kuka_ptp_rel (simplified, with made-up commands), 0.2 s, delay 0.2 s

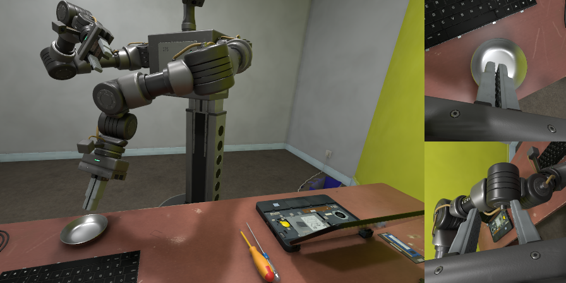R joints 77 20 -49 121 -70 -19 -11, 499 52 416, 33 82 -46, 30 -56 -77, 40. L joints 80 19 -102 86 -64 -38 -18, 638 159 80, 51 8 -86, 16 -99 0, 3. Torso joints 688. Camera 835 606 389, -82 -48 -32, -52 85 5

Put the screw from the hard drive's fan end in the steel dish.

R: PTP_REL {A1 -0.03, A2 0.08, A3 0.04, A4 0.08, A5 0.01, A6 0.03, A7 0.01}
L: PTP_REL {A1 -0.94, A2 -0.45, A3 -0.76, A4 -1.74, A5 2.36, A6 -0.23, A7 -2.13}
L: GRIP(0.0)
